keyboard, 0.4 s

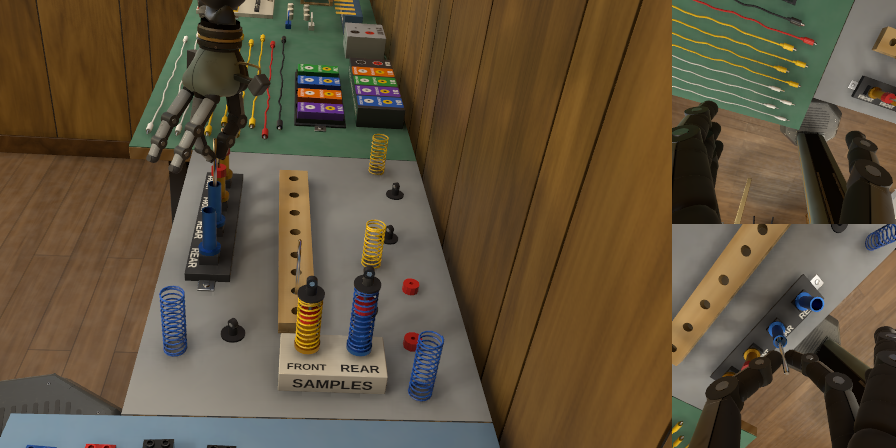R -136 476 887, -3 99 -15, -62 -14 -77, 1, tips 0 -11 145, 23 92 138, 0 8 147, -23 91 137. L -217 372 1265, 0 100 0, 27 0 -96, 126, tips 0 76 145, 23 -74 147, 0 -74 147, -23 -74 147. Base. Camera 1451, 5 55 83, 100 -8 0

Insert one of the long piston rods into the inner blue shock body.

R> a1 f29 l1 x1 middle 0 -2 -1 ring 0 -1 1
